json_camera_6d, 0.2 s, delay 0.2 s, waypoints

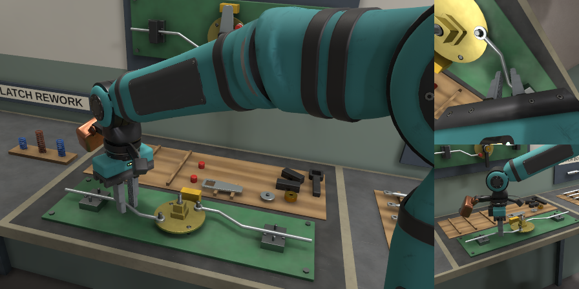R -188 123 735, -5 89 45, -68 30 -67, 18. Camera 480, 5 -89 -45
{"arm": {"position": [-0.188, 0.123, 0.735], "rotation": [0.732, 0.339, -0.591, -0.679, 0.295, -0.672], "gripper": 0.018}}

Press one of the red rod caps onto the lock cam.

{"arm": {"position": [-0.185, 0.106, 0.728], "rotation": [0.721, 0.351, -0.597, -0.690, 0.288, -0.664], "gripper": 0.018}}
